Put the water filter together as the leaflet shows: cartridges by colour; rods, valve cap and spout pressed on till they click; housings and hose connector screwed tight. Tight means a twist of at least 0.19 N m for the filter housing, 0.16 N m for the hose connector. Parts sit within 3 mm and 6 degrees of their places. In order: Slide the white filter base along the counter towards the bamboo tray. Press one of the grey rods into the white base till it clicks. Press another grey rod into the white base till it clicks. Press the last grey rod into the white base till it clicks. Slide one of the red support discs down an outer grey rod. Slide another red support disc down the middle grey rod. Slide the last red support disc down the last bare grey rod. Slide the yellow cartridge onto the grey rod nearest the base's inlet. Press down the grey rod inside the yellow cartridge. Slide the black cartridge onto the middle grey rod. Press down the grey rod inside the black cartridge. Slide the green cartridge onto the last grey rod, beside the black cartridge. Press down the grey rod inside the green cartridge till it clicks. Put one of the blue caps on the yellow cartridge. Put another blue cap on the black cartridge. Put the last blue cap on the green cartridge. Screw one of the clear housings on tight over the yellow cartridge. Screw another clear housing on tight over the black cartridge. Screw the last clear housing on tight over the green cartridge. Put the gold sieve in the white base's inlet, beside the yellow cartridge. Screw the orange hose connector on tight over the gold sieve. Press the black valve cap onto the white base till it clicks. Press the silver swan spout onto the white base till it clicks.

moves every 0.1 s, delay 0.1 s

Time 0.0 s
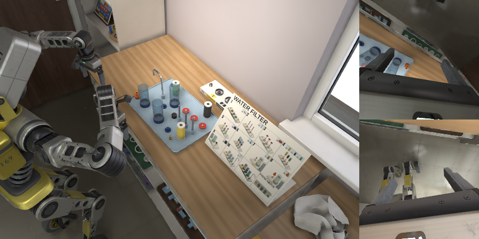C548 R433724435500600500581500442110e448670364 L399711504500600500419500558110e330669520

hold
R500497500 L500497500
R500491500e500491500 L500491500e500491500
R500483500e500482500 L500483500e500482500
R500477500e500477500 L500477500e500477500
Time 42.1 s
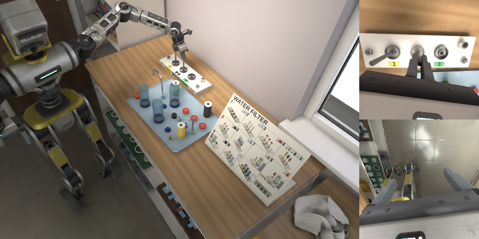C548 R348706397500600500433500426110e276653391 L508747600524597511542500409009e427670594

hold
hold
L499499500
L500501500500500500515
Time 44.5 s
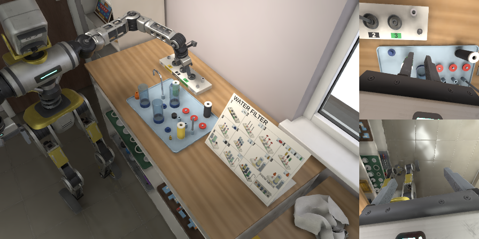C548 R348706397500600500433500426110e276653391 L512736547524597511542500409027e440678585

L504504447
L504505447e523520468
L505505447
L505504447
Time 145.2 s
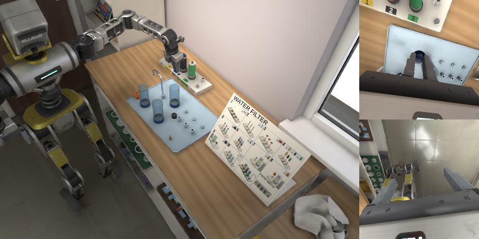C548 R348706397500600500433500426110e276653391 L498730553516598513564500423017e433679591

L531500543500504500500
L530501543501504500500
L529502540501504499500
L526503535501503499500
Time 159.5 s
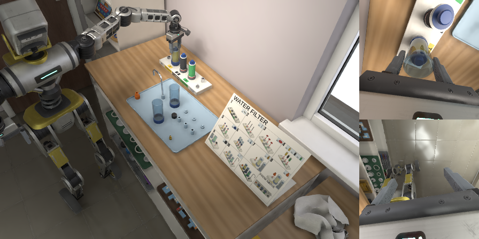C548 R348706397500600500433500426110e276653391 L494744616500600500443500418063e426677595

L500500500500447500500
L500500500500447500500
L500500500500447500500e500500500
L500500500500447500500
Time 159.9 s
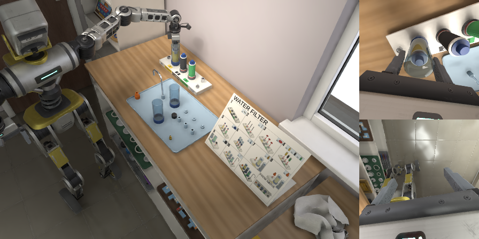C548 R348706397500600500433500426110e276653391 L494744616500600500519500402063e426676595

L500500500500446500500
L500500500500446500500
L500500499500447500500e500500500
L500500500500447500500
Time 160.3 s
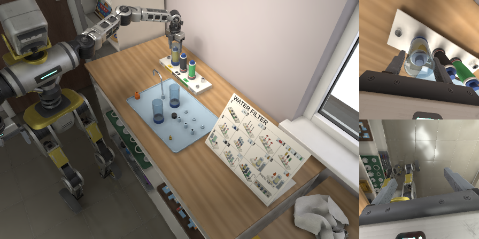C548 R348706397500600500433500426110e276653391 L494744616500600500584500446063e427675595

L500500500500447500500
L500500500500447500500
L501500500500446500500e500500499
L500500500500446500500
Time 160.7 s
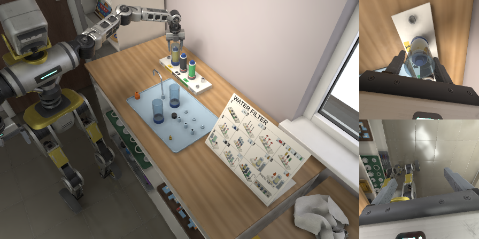C548 R348706397500600500433500426110e276653391 L494744616500600500598500522063e427675594

L500500500500447500500
L500500500500447500500
L500500500500447500500e500500500
L500500500500450500488
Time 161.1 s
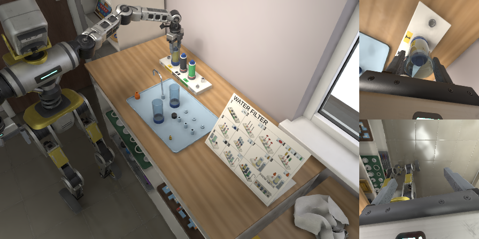C548 R348706397500600500433500426110e276653391 L494744616500600500552500585063e427674594

L500500500500470500500
hold
L500500500500500500500
hold
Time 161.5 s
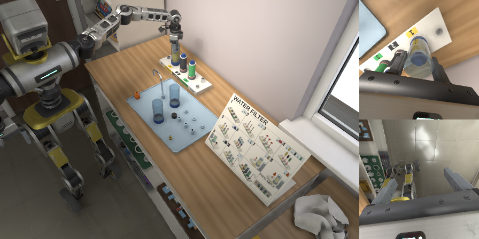C548 R348706397500600500433500426110e276653391 L494744616500600500518500598055e427674594

L500500500500501500495
hold
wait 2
L500500499500522500500
L500500499500544500500
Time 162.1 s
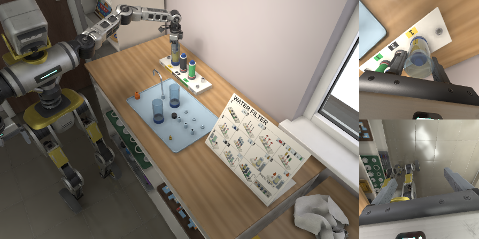C548 R348706397500600500433500426110e276653391 L494744616500600500519500598055e427674594

L500500499500553500500
L500500499500553500500e499503501
L500500499500553500504
L500500499500553500500
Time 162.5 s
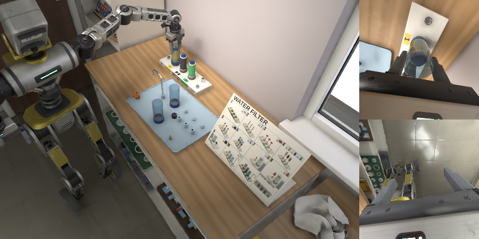C548 R348706397500600500433500426110e276653391 L494744617500600500579500562055e427675594

L499500499500553500500
L499500499500553500500e500504502
L499500499500553500500
L499500499500553500500
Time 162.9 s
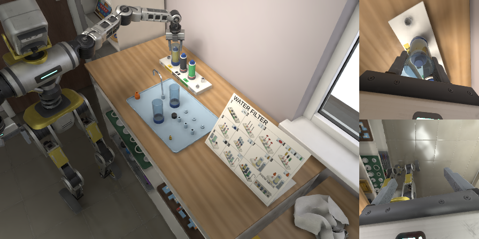C548 R348706397500600500433500426110e276653391 L495744617500600500599500487055e427675595

L499500499500553500500
L499500499500553500500
L499500499500553500500e498503501
L499500499500553500500
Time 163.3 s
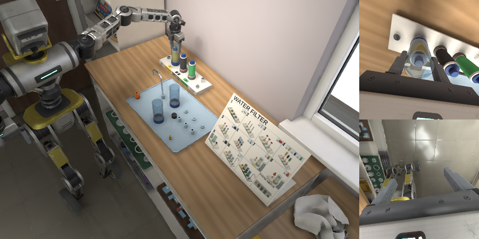C548 R348706397500600500433500426110e276653391 L495744616500600500560500420055e427676595

L499500500500553500500
L499500500500553500500
L499500500500553500500e499503501
L499500500500553500500
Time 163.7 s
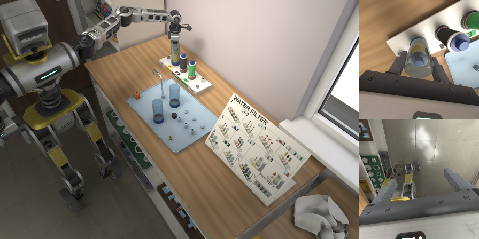C548 R348706397500600500433500426110e276653391 L495744616500600500485500401055e427677595

L499500500500553500500
L499500500500553500500
L499500500500553500500e498503501
L499500500500553500500
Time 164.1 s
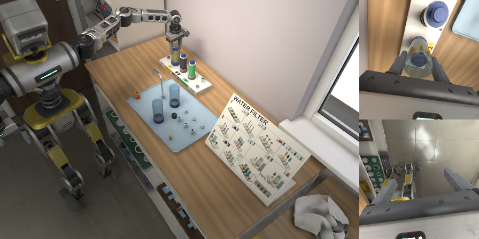C548 R348706397500600500433500426110e276653391 L495744616500600500419500441055e427677595

L499500500500553500500
L499500500500553500500
L499500500500553500500
L500500500500553500500e499502500
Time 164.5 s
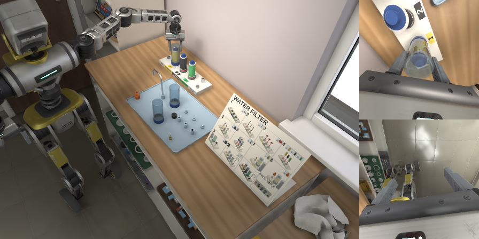C548 R348706397500600500433500426110e276653391 L494744616500600500401500517055e426678595

L500500500500553500500
L500500500500550500510
L500500500500532500508
L500500500500510500500
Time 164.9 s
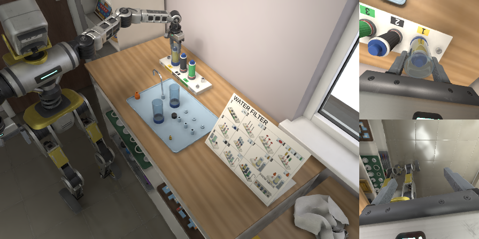C548 R348706397500600500433500426110e276653391 L494744616500600500441500581063e426678595

L500500500500481500500e499504501
L500500500500458500500
L500500500500448500500
L500500500500447500500
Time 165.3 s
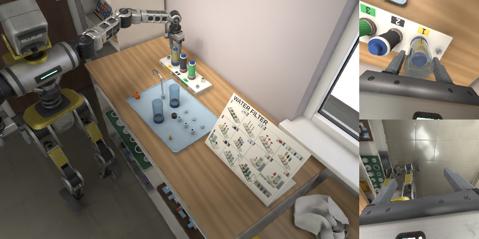C548 R348706397500600500433500426110e276653391 L494744616500600500426500567063e426679595

L500500500500447500500
L500500500500447500500
L500500500500446499500e499501502
L500500500500446500500
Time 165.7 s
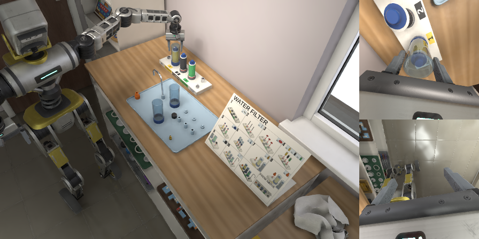C548 R348706397500600500433500426110e276653391 L494744616500600500400500494063e427678595

L500500500500447500500
L500501500500447500500
L500500500500447500500
L500500500500447500500
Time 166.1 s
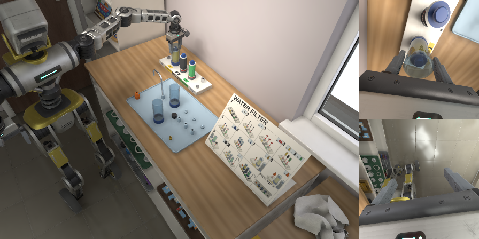C548 R348706397500600500433500426110e276653391 L494745616500600500435500424063e426677595

L500500499500446500500e498500500
L500500500500446500500
L500499501500447500500
L500500500500447500500
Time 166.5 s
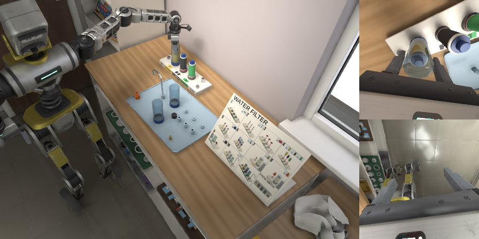C548 R348706397500600500433500426110e276653391 L494745616500600500509500400063e427677595

L500500500500447500500e499499500
L500500500500447500500
L500500500500446500500
L500500500500446500500
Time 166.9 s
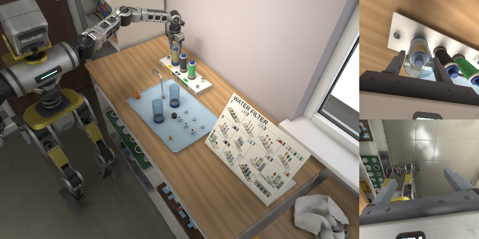C548 R348706397500600500433500426110e276653391 L494744616500600500578500437063e427676595

L500500500500447500500e499500500
L500500500500447500500
L500500500500446500500
L500500500500446500500
